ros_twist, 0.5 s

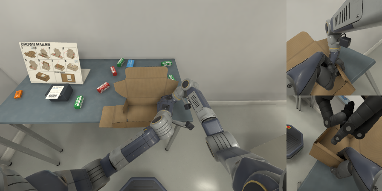R 536 -143 22, 0 -8 -100, -2 100 -8, 4, tips 15 38 123, 20 57 123, 4 58 125, -13 59 121, -28 58 109. L 470 -136 122, 31 -16 -94, -92 18 -33, 0, tips 21 -44 80, 17 -47 124, 6 -44 75, -10 -40 66, -22 -39 59. Base. Head 0 50. Camera 109 0 689, 64 0 -77, 0 -100 0

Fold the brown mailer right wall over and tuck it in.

right_twist: {linear: {x: 0.000, y: 0.000, z: 0.000}, angular: {x: 0.00, y: 0.00, z: 0.00}}
right_gripper: {position: 0.000}
right_thumb: {thumb_x: 0.000, thumb_y: 0.000, thumb_z: 0.000}
right_index: {index_x: 0.000, index_y: 0.000, index_z: 0.000}
right_middle: {middle_x: 0.000, middle_y: 0.000, middle_z: 0.000}
right_ring: {ring_x: 0.000, ring_y: 0.000, ring_z: 0.000}
right_little: {little_x: 0.000, little_y: 0.000, little_z: 0.000}
left_twist: {linear: {x: 0.009, y: -0.001, z: -0.063}, angular: {x: 0.01, y: 0.00, z: 0.00}}
left_gripper: {position: 0.000}
left_thumb: {thumb_x: 0.000, thumb_y: 0.000, thumb_z: 0.000}
left_index: {index_x: 0.000, index_y: 0.000, index_z: 0.000}
left_middle: {middle_x: 0.000, middle_y: 0.000, middle_z: 0.000}
left_ring: {ring_x: 0.000, ring_y: 0.000, ring_z: 0.000}
left_little: {little_x: 0.000, little_y: 0.000, little_z: 0.000}
cmd_vel: {linear: {x: 0.000, y: 0.000}, angular: {z: 0.000}}
head: {pan: 0.00, tilt: 0.00}
